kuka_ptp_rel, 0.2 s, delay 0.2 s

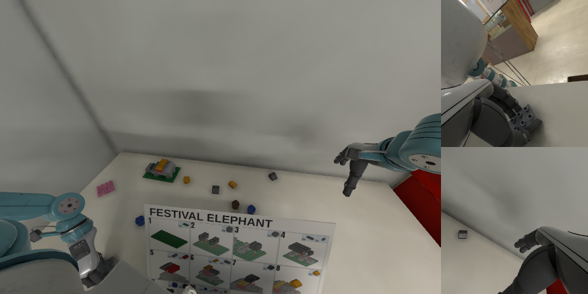R joints 99 47 -86 115 -121 81 -110, 526 -178 259, 0 0 -100, 100 0 0, 96, tips 15 -12 123, 21 106 124, 4 106 125. L joints 69 108 -119 122 109 -53 -128, 96 402 22, 0 0 -100, 48 88 0, 29, tips 15 -24 125, 24 -68 126, 6 -69 125. Torso joints 302. Base. Camera 148 33 586, 70 30 -65, 40 -92 0

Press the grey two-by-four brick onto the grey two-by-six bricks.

L: GRIP(11.0)
L: SET_thumb({thumb_x 0.1, thumb_y -3.8, thumb_z -1.8})
L: SET_index({index_x -0.3, index_y 3.2, index_z -1.4})
L: SET_middle({middle_x 0.0, middle_y 2.1, middle_z -0.9})
